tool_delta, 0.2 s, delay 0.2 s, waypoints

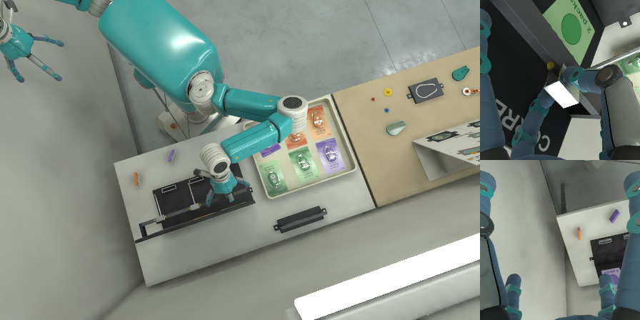R -558 704 386, 0 100 0, 74 0 -67, 126, tips 0 -73 123, 72 0 123, 0 72 123, -72 0 123. L -38 928 20, 14 89 -44, -43 45 78, 11, tips 0 13 122, 76 0 122, 0 -11 121, -75 0 122. Base. Camera 1201, 0 99 15, 100 0 0

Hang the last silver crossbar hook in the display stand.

R498500500500500500500 L500497507477495495489t500472478i500500500m500534470r500500500 B500500500
